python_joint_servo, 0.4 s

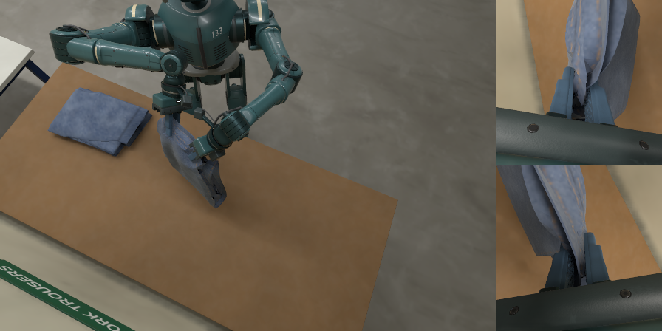R joints 131 25 -101 106 -91 94 36, 479 -102 409, 58 -24 -78, 46 -69 56, 13. L joints 103 11 -74 53 -65 84 -105, 570 -33 409, 2 -62 -79, -47 69 -56, 13. Torso joints 407. Base. Camera 874 97 1181, -32 3 -95, 10 100 0
right.servo_j([2.288, 0.436, -1.758, 1.846, -1.592, 1.637, 0.621])
right.gripper.move(0.013)
left.servo_j([1.803, 0.194, -1.290, 0.920, -1.133, 1.467, -1.825])
left.gripper.move(0.013)
torso.move(0.407)
base.move(0.000, 0.000, 0.000)

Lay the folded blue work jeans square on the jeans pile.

right.servo_j([2.291, 0.440, -1.756, 1.852, -1.594, 1.638, 0.627])
right.gripper.move(0.006)
left.servo_j([1.805, 0.194, -1.290, 0.924, -1.134, 1.466, -1.825])
left.gripper.move(0.006)
base.move(-0.028, -0.048, -0.001)
